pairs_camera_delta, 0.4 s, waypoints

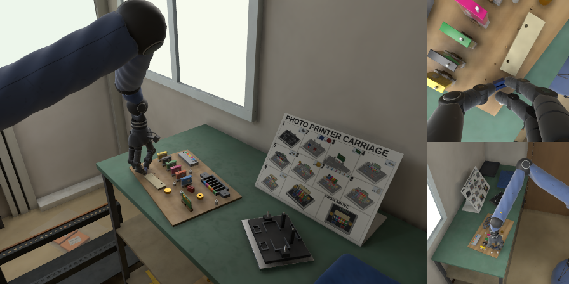R -282 99 1304, -1 89 45, -47 39 -79, 7, tips 0 -15 174, 15 22 178, -15 6 173. Base. Camera 736, -1 -88 -47

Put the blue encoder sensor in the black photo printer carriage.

position x=+2 y=-4 z=-4 grip=-7 thumb thumb_x=+0 thumb_y=+8 thumb_z=-2 index index_x=+0 index_y=-16 index_z=-5 middle middle_x=+0 middle_y=+2 middle_z=+1 | base forward=+0 left=+0 turn_left=+0.0
